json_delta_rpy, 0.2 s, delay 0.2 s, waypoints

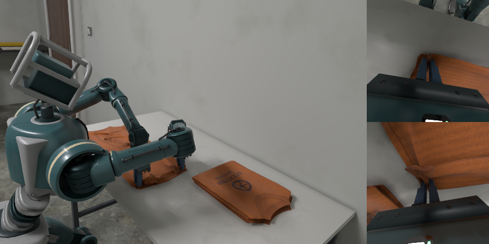R 559 -91 823, 17 -1 -99, 0 100 -1, 8. L 324 -91 821, 0 0 -100, 1 100 0, 8. Base. Camera -206 -924 1491, 63 69 -37, 76 -65 8

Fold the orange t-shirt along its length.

{"right": {"position": {"x": 0.7, "y": 6.1, "z": 17.3}, "rotation": {"roll": 0.5, "pitch": -0.1, "yaw": -0.3}, "grip": 0.06}, "left": {"position": {"x": 0.0, "y": 6.7, "z": 16.7}, "rotation": {"roll": 0.1, "pitch": 0.4, "yaw": 0.0}, "grip": 0.06}, "base": {"forward": 0.0, "left": 0.2, "turn_left": 0.0}}
